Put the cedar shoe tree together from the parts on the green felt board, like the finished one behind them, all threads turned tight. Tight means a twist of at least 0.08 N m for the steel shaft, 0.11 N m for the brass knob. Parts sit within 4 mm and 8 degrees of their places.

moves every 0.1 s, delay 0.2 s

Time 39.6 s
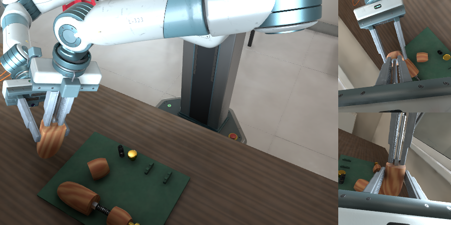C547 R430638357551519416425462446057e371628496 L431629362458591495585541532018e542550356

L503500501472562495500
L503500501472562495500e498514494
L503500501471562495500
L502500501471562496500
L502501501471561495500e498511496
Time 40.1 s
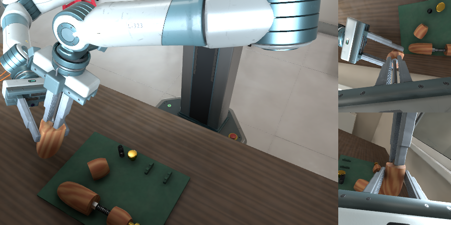C547 R429638357551519416425462446057e371628496 L431630361458591495573530438018e543555353

L502500501471561495500
L502500501471561495500e499509497
L502500501471562496500
L502500501471562496500e500510496
L502500501471562496500
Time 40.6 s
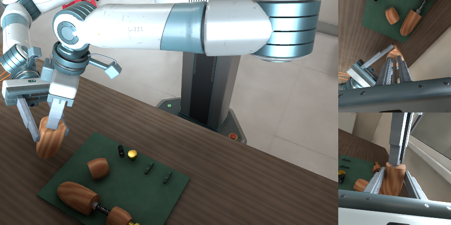C547 R429638357551519416425462446057e371628496 L431630361458591493491489401018e543559351

L502500501471562496500e500508497
L502500502472560496500
L502500502477549497500
L502500502483536498500
L502500502488526499500
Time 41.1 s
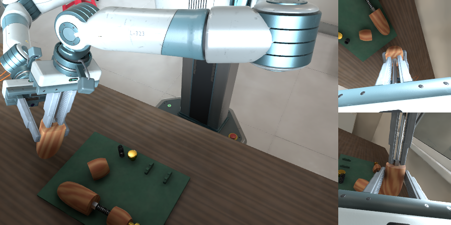C547 R429638357551519416425461446057e371628496 L431630361457590493419459458018e543562350

L502500502490522499500e500503499
L502500502490521499500
L502500502490523498500
L502500502485534498500
L502500502479547497500e500508497
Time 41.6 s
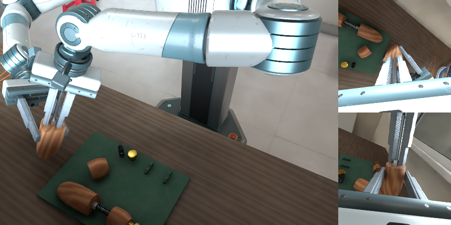C547 R429638357551519416426461446057e371628496 L431630361457590493410456500018e544563350

L502500502474557497500
L503500502472561496500
L503500502471562496500e499508498
L503500502472561496500
L502500502474556496500
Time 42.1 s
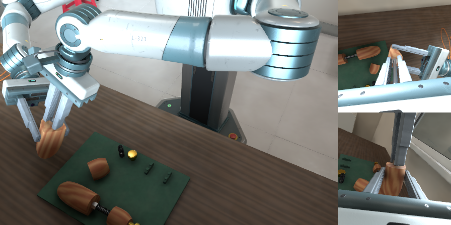C547 R430638358551519416425461446057e371628496 L431630361456590495437474573018e544566349

L502500502478548497500e498506499
L503500502486532498500
L503500502494514499510
L503500502507487500509
L502500501518463502500
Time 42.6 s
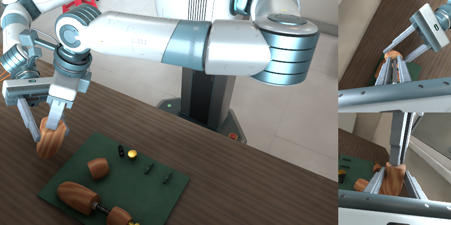C547 R430638357551519416425462446057e371628496 L430630361456590495500505600018e544567348

L501499500525447503500e499497501
L501499500527442504500
L501498500528440504500
L501499501528440504500e499495502
L502499500528440504500
